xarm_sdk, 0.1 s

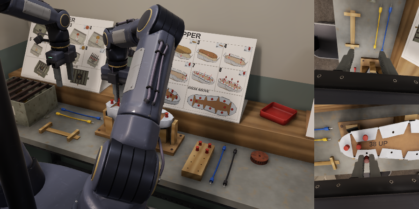R 509 76 158, 0 0 -100, 1 -100 0, 11. L 485 289 200, 0 0 -100, 100 1 0, 54. Base. Camera -352 -447 689, 80 35 -49, 40 -91 1
right.set_servo_cartesian([509.2, 75.5, 158.2, -180.0, 0.1, 0.6])
right.set_gripper_position(82)
left.set_servo_cartesian([485.3, 289.1, 200.0, -179.9, -0.1, 90.5])
left.set_gripper_position(420)
base.move(0.0, 0.0, 0.0)

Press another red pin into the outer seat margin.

right.set_servo_cartesian([509.5, 75.6, 158.1, -180.0, 0.0, 0.6])
right.set_gripper_position(0)
left.set_servo_cartesian([485.2, 289.3, 199.9, -179.9, -0.1, 90.5])
base.move(0.0, 0.1, 0.0)
